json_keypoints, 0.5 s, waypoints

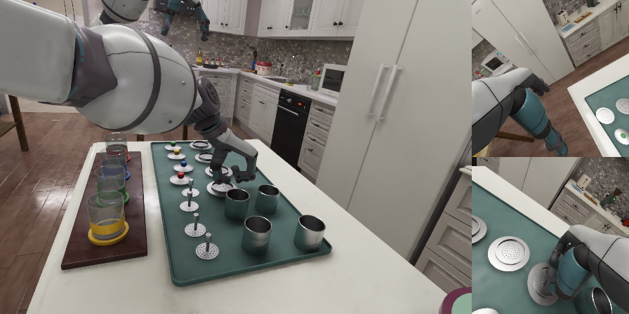R 861 -261 21, 0 0 -100, 100 -4 0, 4, tips 24 40 133, 27 76 135, 9 54 93. L 819 189 384, 0 0 -100, -100 0 0, 119, tips 22 14 152, 30 -130 154, 6 -130 154. Camera 607 -798 353, 39 83 -39, 92 -38 11
{"right": {"points": [860.9, -260.1, 141.3, 848.8, -260.2, 21.2, 873.1, -261.2, 21.3], "thumb": [24.2, 40.4, 132.7], "index": [26.7, 75.9, 135.0], "middle": [8.6, 54.3, 92.7]}, "left": {"points": [818.4, 188.7, 503.8, 749.1, 189.0, 383.7, 888.1, 188.8, 383.9], "thumb": [21.5, 13.6, 151.9], "index": [29.9, -129.6, 153.6], "middle": [5.8, -130.1, 154.5]}}

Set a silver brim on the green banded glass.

{"right": {"points": [859.9, -260.6, 127.2, 848.1, -260.0, 7.2, 873.0, -260.9, 7.3], "index": [26.7, 76.1, 135.0], "middle": [9.2, 54.1, 93.0]}, "left": {"points": [818.2, 189.1, 503.5, 748.7, 189.1, 383.5, 887.7, 189.0, 383.5]}}
